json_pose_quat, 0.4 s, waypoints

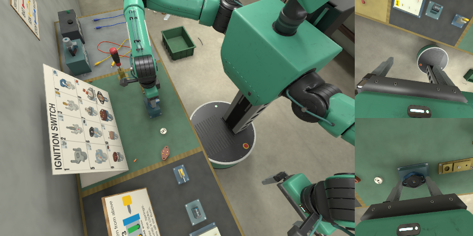R 508 -145 81, 0 0 -100, -12 -99 0, 65. L 372 422 255, 0 0 -100, 0 -100 0, 110. Base. Camera 631 279 765, -24 -37 -90, -87 49 3
{"right": {"position": [0.508, -0.145, 0.081], "rotation": [0.002, 0.998, -0.061, -0.001], "gripper": 0.065}, "left": {"position": [0.372, 0.422, 0.255], "rotation": [0.001, 1.000, 0.000, -0.001], "gripper": 0.110}, "base": [0.000, 0.000, 0.000]}

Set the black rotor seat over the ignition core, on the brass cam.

{"right": {"position": [0.508, -0.145, 0.071], "gripper": 0.062}, "left": {"position": [0.372, 0.423, 0.255], "rotation": [0.000, 1.000, 0.000, -0.001]}}
